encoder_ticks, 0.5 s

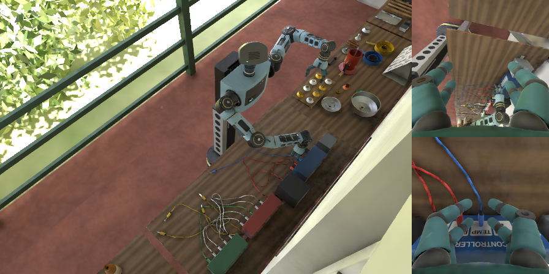R joints 63 5 -78 62 61 -85 -34, 512 6 866, 1 0 -100, 0 100 0, 25, tips 19 -21 131, 19 20 131, -19 20 131, -19 -20 131. L joints 86 112 -67 122 116 -99 -155, 298 410 1135, 4 -27 -96, 98 17 -1, 88, tips 19 52 131, 19 -52 131, -19 -52 131, -19 52 131. Torso joints 759. Base. Camera 773 -1026 2594, -40 35 -85, 72 70 -5
2762,2102,1159,2756,2747,1082,1659,25,19,-21,131,19,20,131,-19,20,131,-19,-20,131,3022,3318,1287,3434,3372,920,288,88,19,52,131,19,-52,131,-19,-52,131,-19,52,131,759,0,0,2048

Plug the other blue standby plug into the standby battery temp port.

2675,2423,1201,3231,2745,1002,2018,23,18,-20,131,19,19,131,-19,19,131,-19,-19,131,3022,3317,1287,3434,3371,920,288,88,19,53,132,19,-52,132,-19,-52,131,-19,53,131,759,0,0,2048
